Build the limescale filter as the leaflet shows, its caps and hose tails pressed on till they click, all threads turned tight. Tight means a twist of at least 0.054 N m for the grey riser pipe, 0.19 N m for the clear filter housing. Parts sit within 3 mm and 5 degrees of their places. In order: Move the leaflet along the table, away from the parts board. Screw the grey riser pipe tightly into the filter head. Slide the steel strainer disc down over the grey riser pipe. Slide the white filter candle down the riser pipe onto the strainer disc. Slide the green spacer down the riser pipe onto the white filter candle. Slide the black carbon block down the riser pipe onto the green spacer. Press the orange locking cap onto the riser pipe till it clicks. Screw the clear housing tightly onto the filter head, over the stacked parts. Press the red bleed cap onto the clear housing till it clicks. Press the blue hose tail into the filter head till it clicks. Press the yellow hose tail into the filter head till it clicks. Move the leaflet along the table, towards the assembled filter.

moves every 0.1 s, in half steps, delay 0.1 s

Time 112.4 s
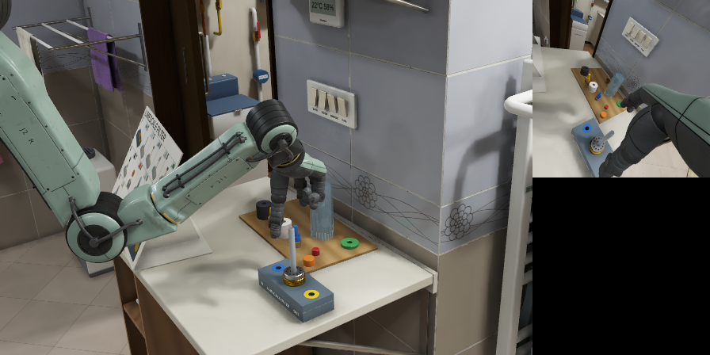C522 R503635532492600505551500586115t520488647i531624649m508624650r487548579e420617495

R493492584497496493500t500510501i500490500m500489500
R490492599497496493500t500511500i500490500m500489500
R491490604497496493500t500511500i500490500m500489500
R491490604497494493500t500511500i500490500m500489500
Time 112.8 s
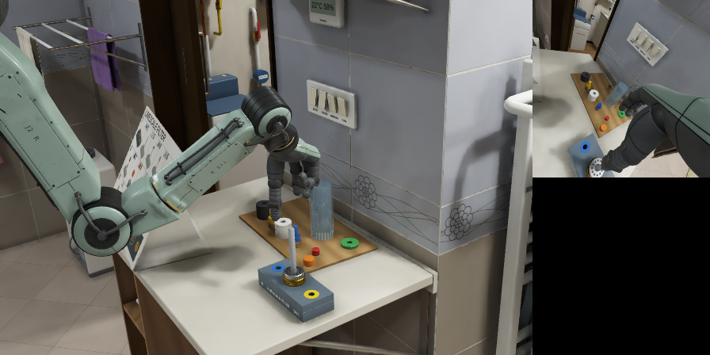C522 R502634549496600502548500588092t520499649i530611650m508608650r487548579e420617501

R491488604498494492500t500510500i500490500m500489500
R491490604498494492500t500511500i500490500m500495500
R489496603498494492500t500511500i500490500m500495500
R490504602498494492500t500503500i500495500m500496500
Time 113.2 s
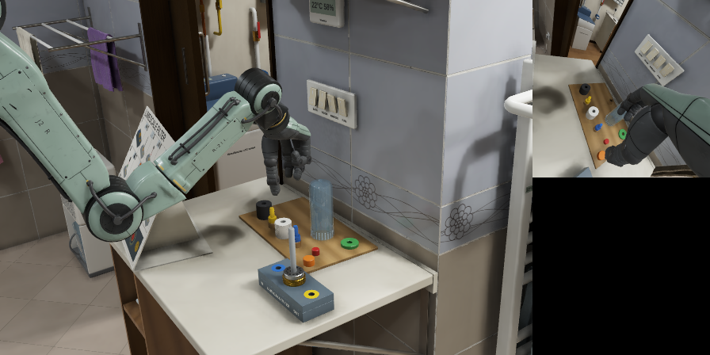C522 R501632571501600499544500590065t520513649i530598650m508596650r487548579e422614510

R490524594498494492500t500503500i500496500
R494546582498494489500t500499500i500499500m500499500
R495568559498494489500t500504500i500497500m500498500r500500499
R495584537498494492500t500501500i500499500m501500500r500500501
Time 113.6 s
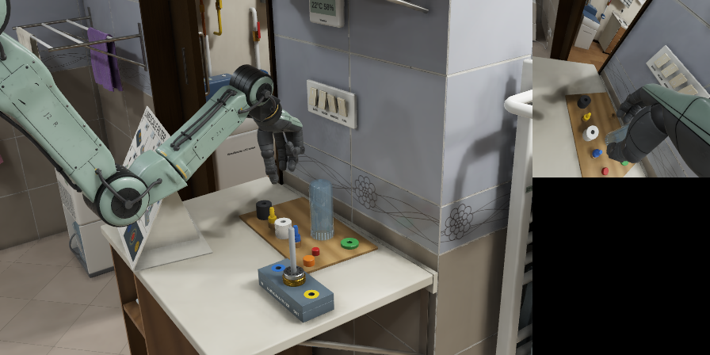C522 R499637592508600496540500592055t520518649i530592650m508592650r487548579e422612518

R496594517498494492500m500499500
R499594504498494492500t500501500m500501500r500500501
R498580499500496493500
R499562497501498496500
